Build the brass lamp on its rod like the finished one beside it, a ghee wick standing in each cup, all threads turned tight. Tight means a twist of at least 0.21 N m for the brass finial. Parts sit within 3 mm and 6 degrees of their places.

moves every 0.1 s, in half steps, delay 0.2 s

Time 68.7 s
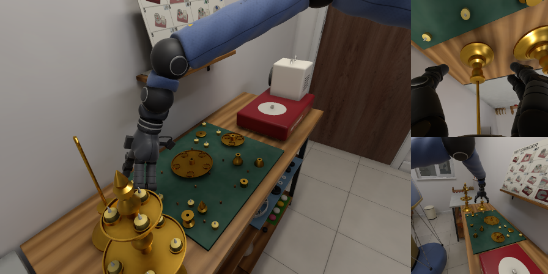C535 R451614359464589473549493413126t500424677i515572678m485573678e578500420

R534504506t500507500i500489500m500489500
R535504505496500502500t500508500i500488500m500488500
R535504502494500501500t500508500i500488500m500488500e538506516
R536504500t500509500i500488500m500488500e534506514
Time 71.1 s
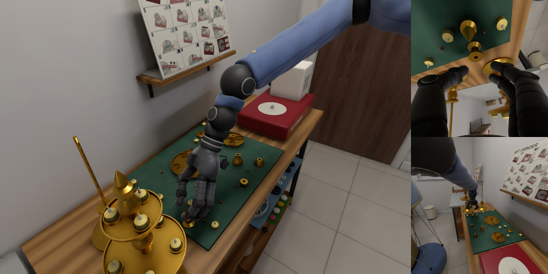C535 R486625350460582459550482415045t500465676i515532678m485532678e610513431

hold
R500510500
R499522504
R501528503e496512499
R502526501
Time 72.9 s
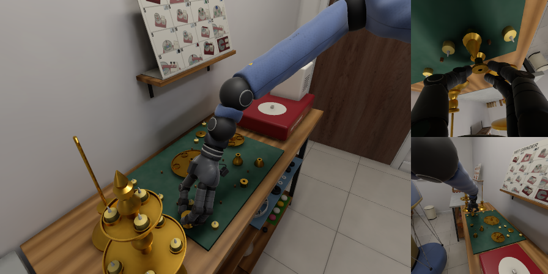C535 R486634351460582458550482416029t500473677i515526678m485522677e608517431

Rt500512496i500487496m500493498
Rt500511497
R501496498i500486496
R501488498i500485496m500498500
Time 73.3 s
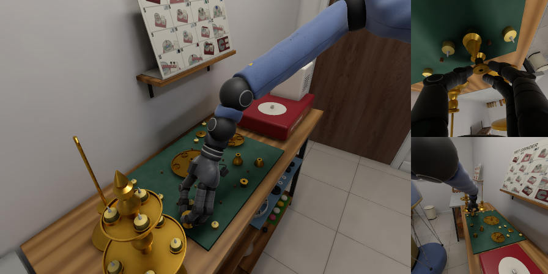C535 R486634351460582458550482416023t500476675i515527678m485517675e608517431

R499478497t500511497
R499454497
R497428498e512462501
R483408496500502500500t500511496i500483495m500498500
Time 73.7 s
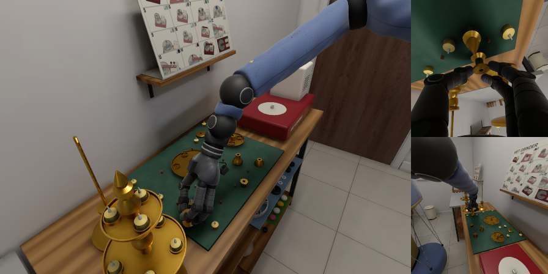C535 R486629351460582459550482416021t500477676i515527678m485514675e609515431

R467400495501506498500
R456396494501508498500e481452492
R450398495500508500500e478450490
R450400495500510500500e475454488
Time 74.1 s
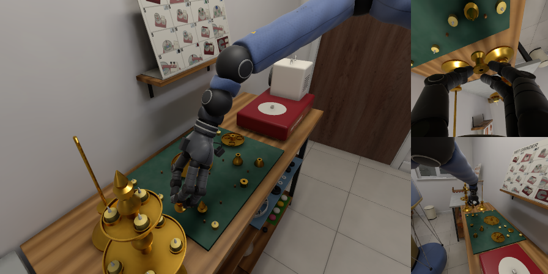C535 R480611351459582460548482414020t500477676i515527678m485513675e609507431

R450398495500510500500e473456486
R451398493500508500500e474454485
R451400494500508500500e471454483
R448398494500510500500e474450482
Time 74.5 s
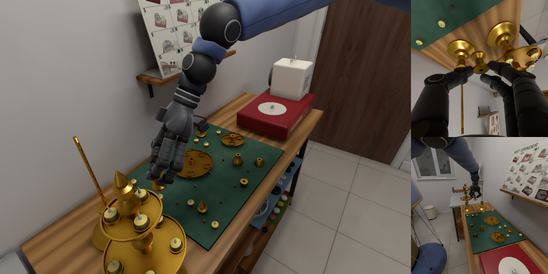C535 R469590351456582463541482411020t500477676i515527678m485512675e604496428

R450398495500510500500e473448479
R451400494500508500500
R451398494502508501500
R450400495502510501500
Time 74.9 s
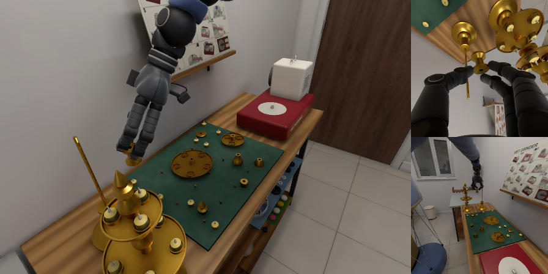C535 R457565350454582466534481408020t500477676i515527678m485512675e596482422

R448402494500510500500e466452472
R436422495500508500500e454458469
R424444492502506501500e440474467
R432474493e446492473
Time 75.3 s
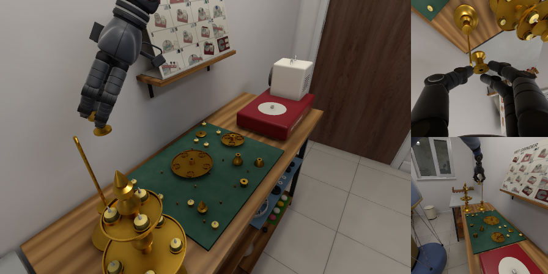C535 R446547350452582469529481406020t500477676i515527678m485512675e590474418

R453492495e465500484
R477500499
R489498498
hold
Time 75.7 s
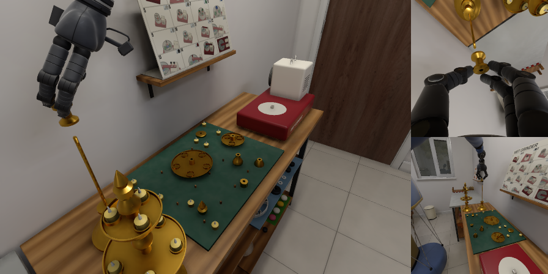C535 R433543349451582470527482405020t500477676i515527678m485512675e579469411

R499496494
hold
hold
hold
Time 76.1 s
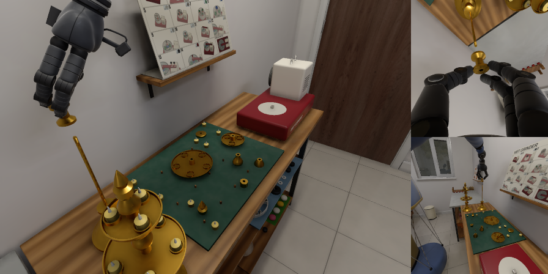C535 R432543349451582471527482405020t500477676i515527678m485512675e578469411

hold
R500506500497500498500
R501514503495500497500
R501520503497500498500
R501520498
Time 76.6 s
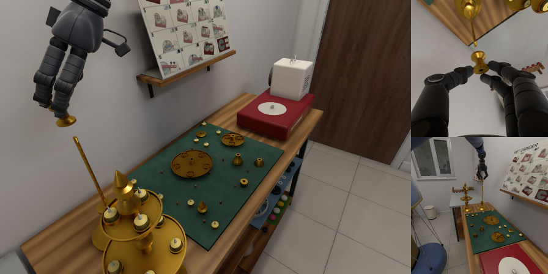C535 R432544350452582469527480406020t500477676i515527678m485512675e577471411

R501520496
R501518496
R502510497
hold
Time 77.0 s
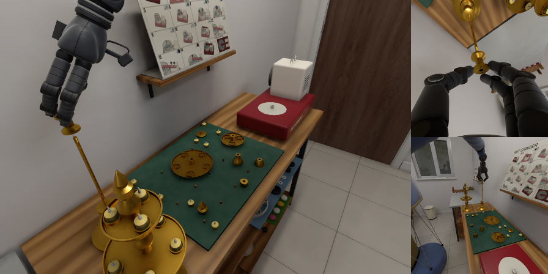C535 R432550350452582468527479406020t500477676i515527678m485512675e577474412

hold
hold
R499498497
R499504497
R502508497
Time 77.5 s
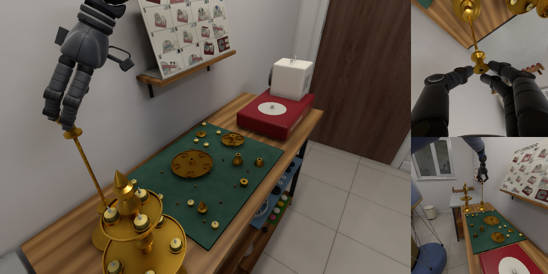C535 R432551350452582468527479406020t500477676i515527678m485512675e577474413

R502508497i500482494
R502506497
R501506496
R499506497
